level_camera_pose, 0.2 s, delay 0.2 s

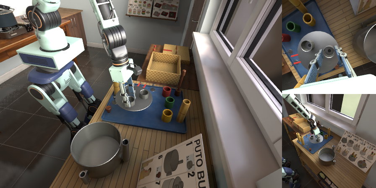R -28 444 471, 20 98 -6, -37 1 -93, 45. Base. Camera 586, 4 66 75, 100 -6 0
R493611368520598494463501407045 B500500500

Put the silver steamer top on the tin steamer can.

R485604357516598488436501423035
